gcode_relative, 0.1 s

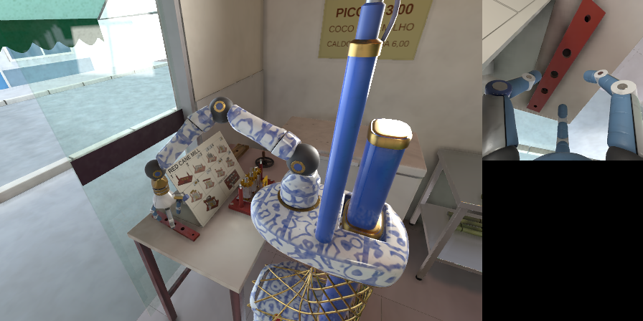R 541 220 68, 0 0 -100, 10 99 0, 75, tips 0 -46 146, 39 23 146, -39 23 146. Base. Camera -73 686 772, 41 -75 -53, -89 -46 -4

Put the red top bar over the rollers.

G91 G1 X0.1 Y-1.1 Z-2.2 A0.0 B0.0 C0.0 S75.6
